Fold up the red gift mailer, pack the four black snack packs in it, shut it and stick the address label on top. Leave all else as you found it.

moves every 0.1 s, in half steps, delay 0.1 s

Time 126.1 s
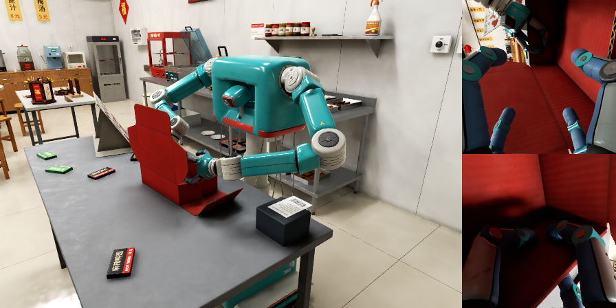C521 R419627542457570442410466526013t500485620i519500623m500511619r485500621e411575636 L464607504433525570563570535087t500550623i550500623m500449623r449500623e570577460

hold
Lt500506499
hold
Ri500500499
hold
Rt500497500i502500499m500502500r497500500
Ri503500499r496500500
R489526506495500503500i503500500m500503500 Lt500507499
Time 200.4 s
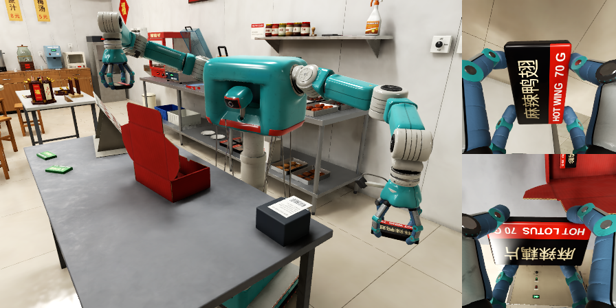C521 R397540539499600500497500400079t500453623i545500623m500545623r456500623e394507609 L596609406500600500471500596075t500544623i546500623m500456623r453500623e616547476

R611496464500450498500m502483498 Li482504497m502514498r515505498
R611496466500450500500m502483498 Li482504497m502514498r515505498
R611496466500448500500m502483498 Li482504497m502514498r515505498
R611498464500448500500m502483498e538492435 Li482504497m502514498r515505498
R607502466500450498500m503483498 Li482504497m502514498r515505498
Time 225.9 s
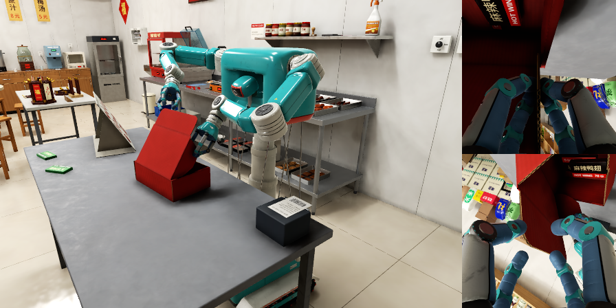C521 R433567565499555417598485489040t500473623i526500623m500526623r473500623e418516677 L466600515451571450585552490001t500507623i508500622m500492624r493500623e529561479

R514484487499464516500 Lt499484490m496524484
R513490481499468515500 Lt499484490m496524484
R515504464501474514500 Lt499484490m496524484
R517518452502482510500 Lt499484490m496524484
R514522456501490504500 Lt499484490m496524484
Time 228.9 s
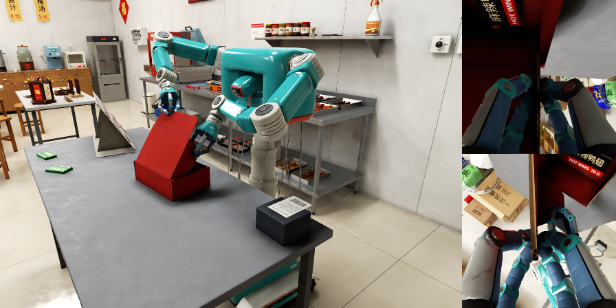C521 R439570549520556420597502525004t500487621i507500623m500504624r488500622e416506655 L466600515451571450585552490002t500507623i508500622m500492624r493500623e529561479

Lt500502500i502500500m500498500r498500500
Lt500503500i503500500m500497500r497500500
Lt500504499i504500499m500495499r495500499
Lt500514499i515500500m500486499r485500499
Lt500524498i521500500m500479499r475500498
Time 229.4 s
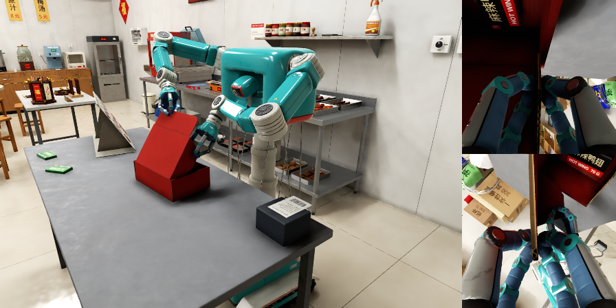C521 R439570549520556420597502525004t500487621i507500623m500504624r488500622e416506655 L466600515451571450585552490009t500511623i511500623m500489624r489500624e529561479

Lt500525498i517500501m500483500r479500499
Lt500514499r488500500
Lt500501501r497500501
Lt500495502r501500501
hold
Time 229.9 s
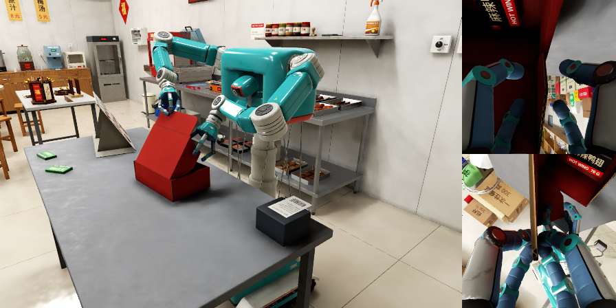C521 R439570549520556420597502525004t500487621i507500623m500504624r488500622e416506655 L466600515451571450585552490053t500536622i530500623m500470623r468500623e529561479

hold
Rt500505498m500481487r512501493 Lt500499500
hold
hold
Rm500482488r512501493
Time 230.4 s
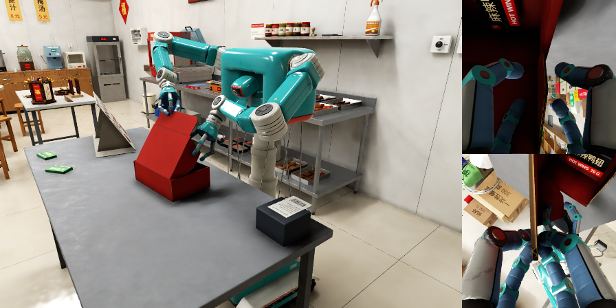C521 R439570549520556420597502525004t500487621i507500623m500504624r488500622e416506655 L466600515451571450585552490048t500531623i531500623m500469623r469500623e529561479

L505492503
L517476513500502498500
L528462517501508494500
L536464499500524482500
L541472471498542468500
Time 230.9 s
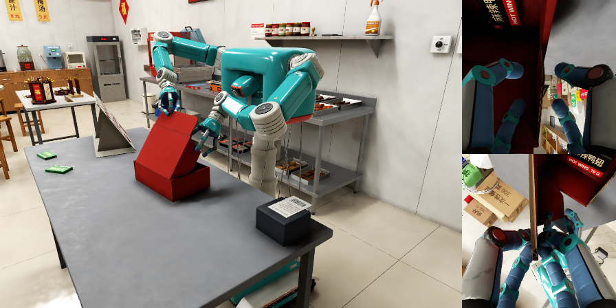C521 R439570549520556420597502525004t500487621i507500623m500504624r488500622e416506655 L469596517451572451586550488048t500531623i531500623m500469623r469500623e528560479

Ri483500489m500481487r513501493 L540478447496556458500
R505502503498500502500i484500490m500482488r512501493 L534478434497564456500t500505500i505500500m500495500r495500500
R513512514492500510500t500506497i482500488m500479486r514501492 L520478429496562460500t500513500i513500500m500492499r487500500
R517522525485500515500t500507496i480500486m500477484r516501490 L506476429498558468500t500521500i521500500m500490497r479500500
R518530531480502520500t500508495i478500485m500475482r518501489 L497474435499552474500t500525500i526500500m500487497r474500500
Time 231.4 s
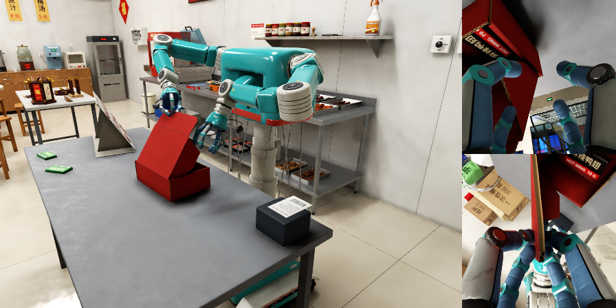C521 R441571549519555418596506526004t500488621i507500623m500504624r488500622e414513657 L478590505460588474579519441074t500535623i534500623m500448624r465500623e546541464

R523538532475502527500r518501488 L494474438498548480500t500528500i529500500m500485498r472500500
R525544532469502531500i479500485r519501488 L490476439498544482500t500522499i524500499m500487499r476500499e525458493
R525548534467502531500r519501488e522586536 L486478442499542484500e514460497
R527550531464500534500t500506497r518502489e564652565 L475488454502538489500i507500499m500502503
R530558527459498539500t500503498i482500488m500477484r515502491 L464500460503532493500t500502500m500506504
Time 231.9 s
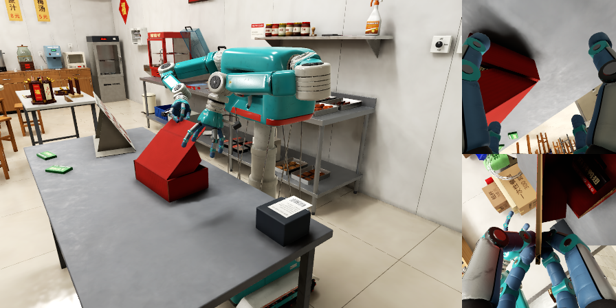C521 R447582556507537407592534520002t500489620i506500622m500505624r489500621e417544671 L475584490470595489546504411126t500571623i570500623m500420619r429500623e555527460

R529568531454502544500t500505497i479500485m500474481r518502489 L456504466503530495500m500507503
R522570526454504546500r518502489 L448508474504526501500m500505502
R518568519458502543500r517502489 L438516476505522505500m500503501
R511568514461502540500r518502489 L432522475507520507500
R504564509461502540500r518502489e710606468 L418526469508522509500
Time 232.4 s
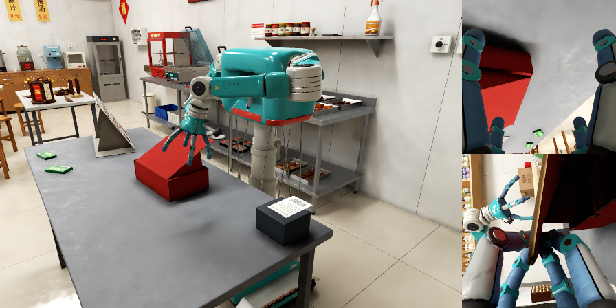C521 R453597562501502400573568502002t500489620i506500623m500505624r488500622e452590687 L462587481471596502520508402126t500573623i573500623m500427623r427500623e548530462

R501554506465504538500r518502488e659568440 L410530469508526511500
R494516499471504528500r518502489 L407532472509526513500
R488480490481502518500r518502488 L411536481506522511500
R482456483488500513500r518502488 L420542508496514513500
R479446478490500510500t499505497r519503488 L429550534487508517500
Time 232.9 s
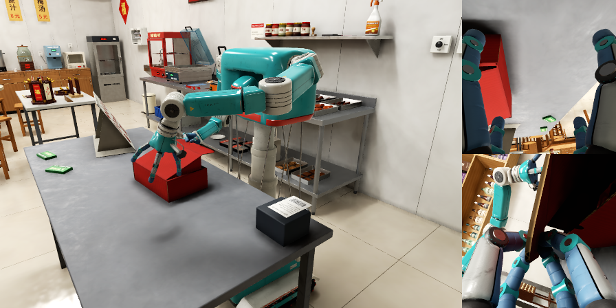C521 R453606562502476403552583481002t500489620i507500623m500504624r488500622e485606677 L437595475464592518497518402126t500573623i573500623m500427623r427500623e529540471

R475446474488500513500i478500484r519503488 L441558551483504516500
R471450469485500515500t499505498r519503488 L452566554482500514500
R469462467483500518500t499505498r519503488 L467574547488500513500e476534533
R469470467480500520500t499505498r519503488 L485574538493500507500
R471480469478500523500t499505497r519503488 L504560532502500500500
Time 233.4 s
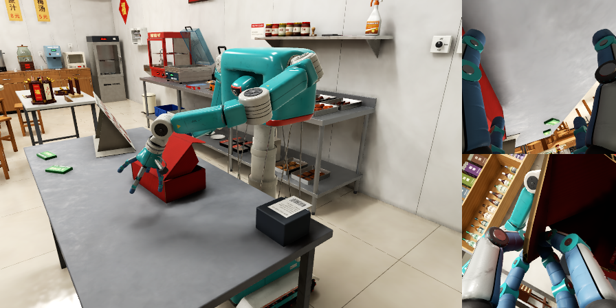C521 R445594555505466406543586471003t500489621i507500623m500504624r488500622e478607668 L422613486453588508492505400126t500573623i573500623m500427623r427500623e518550482

R474490473476500525500t499505497r519503488 L514540528507500495500
R479498478476502525500t499505497r519503488 L512518518505500495500
R482504483476502525500t499505497i479500485r519503488
R487508486476500525500t499505497r519503488 Lm500497498
R492508489478500521500t499505498r519503488 L503498504m500496498
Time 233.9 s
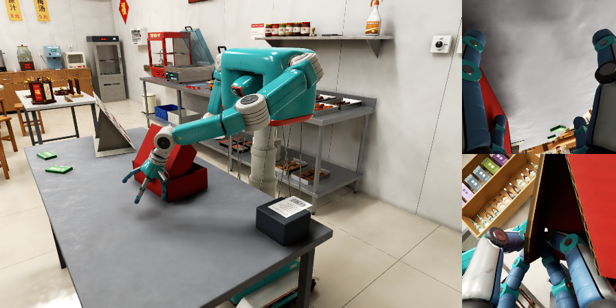C521 R438592548515449415524585453003t500489621i506500622m500504624r488500622e474606650 L423623491455588510493508401126t500573623i573500623m500430624r427500623e517555486

R497504495488500513500t499505498r519503488
R500500498497500505500t499505498r518503488 Lm500495498
Rt499505497r518503488 Lm500495498
Rt499504497r518503488 Lm500494498
R502498500t499503498i484500490m500481487r513502492
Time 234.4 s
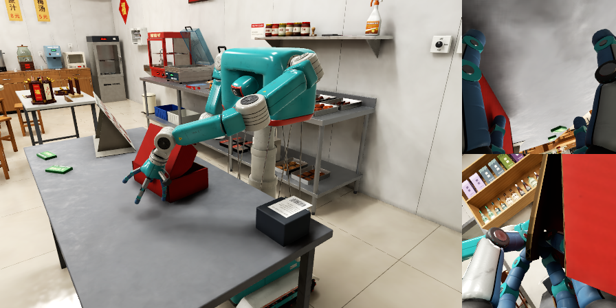C521 R437593547520443420516582445002t500489621i507500622m500504624r488500621e471605644 L423623492455589510493508401126t500573623i573500623m500429624r427500623e517555486

Rt500501500i495500498m500494497r504501498 Lm500495498
Rt500499500i501500500m500501499r499500500
Rt500498500i502500500m500502499r498500500
Rt500496500i503500499m500503499r497500500
Rt500495500i505500499m500505499r495500500
Rt500486502i519500500m500520500r485500501 Lm500495497
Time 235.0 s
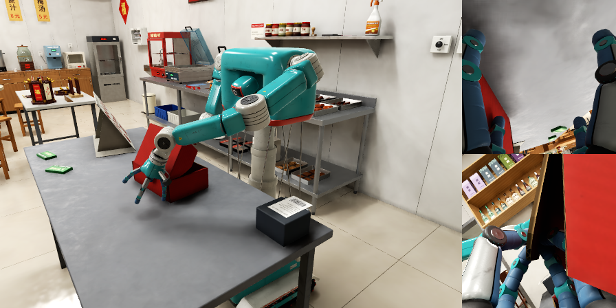C521 R437593547520443420516582445009t500486621i509500623m500508624r485500622e471605644 L423623492455589510493508401126t500573623i573500623m500428624r427500623e517555486

Rt500478502i531500499m500527500r473500500
Rt500472502i541500497m500532500r463500498 Lm500495497
Rt500474500i544500493m500529499r459500495
Rt500484500i536500492r475500497
Rt500490499i525500493r497500500
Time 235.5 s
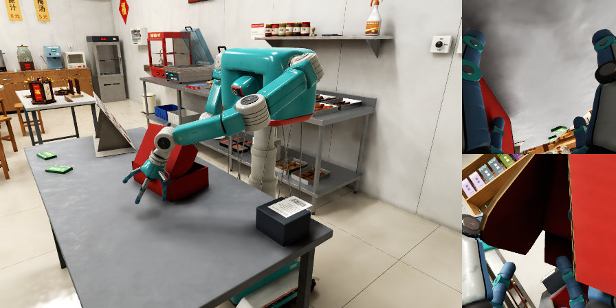C521 R437593547520443420515582446076t500453623i553500620m500542624r445500621e471605644 L423623492455589510492508401126t500573623i573500623m500427623r427500623e517555486

R501498504503500495500t500495500i513500497r509500503
R506488511520500478500i504500500r511500503
R514474518537500460500t500508500i484500506m500491500r511500502 Lm500498500
R520468520546500452500t500511500i477500507m500488500r510500501 Lm500499500
R522470520546500452500i477500506 Lm500500501
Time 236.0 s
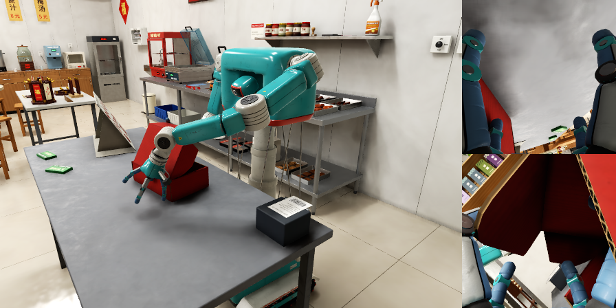C521 R439590549510457410532587462083t500450623i562500619m500546623r451500623e474607654 L423623492455589510492508401126t500573623i573500623m500424622r427500623e517555486

R520470516544502455500t500506500i484500503r506500500 Lm500501500
R515468513540502457500t500495500i499500501m500510500r495500500 Lm500502501
R506476529530502467500m500511500r494500500 Lm500503501
R500488551518502480500
R500490561514496487500
